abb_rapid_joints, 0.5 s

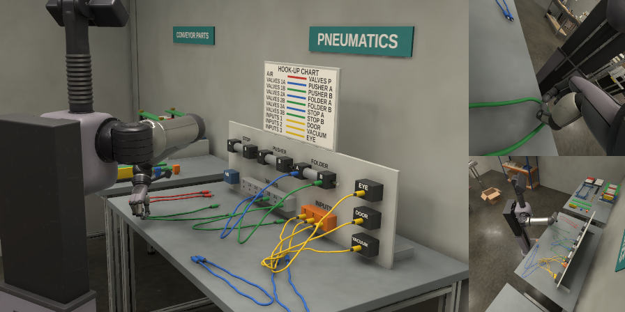R joints 92 2 58 85 125 85 63, 333 30 874, 4 -21 -98, -97 -23 0, 0, tips 14 30 92, 16 44 93, 5 38 52, -9 37 47. Torso joints 826. Base. Camera -983 -1077 1488, 84 49 -23, 51 -86 1
MoveAbsJ [92.2,1.9,58.1,85.4,125.4,85.2,62.6], vmax, fine, tool0;
g_MoveTo 0.0;
Set_thumb [13.9,30.2,91.7];
Set_index [15.8,43.6,93.1];
Set_middle [5.5,38.1,52.5];
Set_ring [-8.6,36.8,46.9];
Set_torso [826.0];
Set_base [0.0,0.0,0.0];

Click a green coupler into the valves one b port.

MoveAbsJ [92.1,1.5,58.1,85.1,125.1,85.5,61.7], vmax, fine, tool0;
g_MoveTo 0.1;
Set_thumb [14.9,26.2,99.7];
Set_index [14.8,48.6,101.1];
Set_middle [5.5,36.1,55.5];
Set_ring [-8.6,34.8,49.9];
Set_base [0.1,0.2,0.0];
